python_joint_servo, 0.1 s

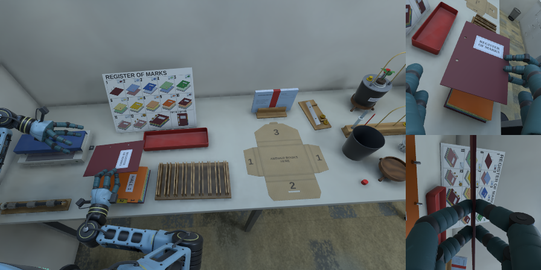R joints 29 31 -86 120 -53 -82 81, 450 -33 169, 99 7 -10, 9 14 99, 0, tips 18 -5 130, 19 6 131, -19 6 131, -19 -6 130. L joints 42 21 -12 75 -94 97 -127, 553 118 240, -1 -87 -49, -87 -24 43, 112, tips 19 66 131, 19 -66 131, -19 -66 131, -19 66 131. Torso joints 740. Base. Camera 106 -427 909, 58 6 -81, 6 -100 -3
right.servo_j([0.508, 0.535, -1.495, 2.089, -0.925, -1.438, 1.406])
right.gripper.move(0.000)
right.move_thumb(0.018, -0.005, 0.130)
right.move_index(0.019, 0.006, 0.131)
right.move_middle(-0.019, 0.006, 0.131)
right.move_ring(-0.019, -0.006, 0.130)
left.servo_j([0.727, 0.359, -0.205, 1.310, -1.638, 1.690, -2.223])
left.gripper.move(0.112)
left.move_thumb(0.019, 0.066, 0.131)
left.move_index(0.019, -0.066, 0.131)
left.move_middle(-0.019, -0.066, 0.131)
left.move_ring(-0.019, 0.066, 0.131)
torso.move(0.740)
base.move(0.000, 0.000, 0.000)

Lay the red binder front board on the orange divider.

right.servo_j([0.382, 0.434, -1.586, 1.902, -1.155, -1.525, 1.647])
right.move_thumb(0.018, 0.024, 0.108)
right.move_index(0.019, -0.034, 0.093)
right.move_middle(-0.019, -0.036, 0.092)
right.move_ring(-0.019, 0.034, 0.094)
left.servo_j([0.727, 0.358, -0.205, 1.309, -1.639, 1.690, -2.224])
